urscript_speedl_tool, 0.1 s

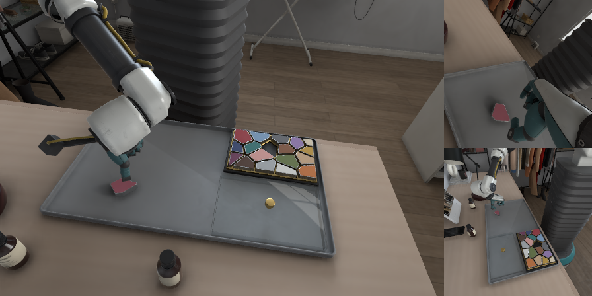R -199 470 411, 0 100 0, -37 0 93, 28, tips 16 17 107, 16 77 108, 6 44 74, -10 40 66, -21 39 59. Base. Camera 544, 4 70 72, 100 -5 0

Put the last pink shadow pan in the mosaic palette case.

speedl(in_tool([0.002, 0.005, -0.002, 0.00, 0.00, 0.00]), a=5)
rq_move(180)
set_thumb([0.000, 0.000, 0.000])
set_index([0.000, 0.000, 0.000])
set_middle([0.000, 0.000, 0.000])
set_ring([0.000, 0.000, 0.000])
set_little([0.000, 0.000, 0.000])
set_base([-0.222, -0.064, 0.36])
